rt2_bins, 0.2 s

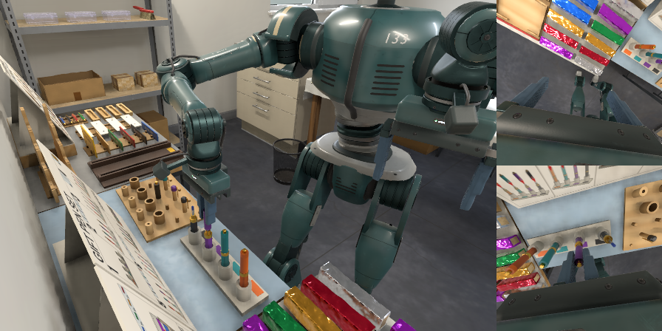R 458 -158 916, 0 0 -100, -26 -97 0, 15. L 371 200 1101, 0 0 -100, 0 -100 0, 110. Base. Camera 837 224 1355, -70 -51 -51, -60 80 2

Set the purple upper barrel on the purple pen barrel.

0 128 128 127 128 128 128 255 128 128 128 128 128 128 0 128 128 128
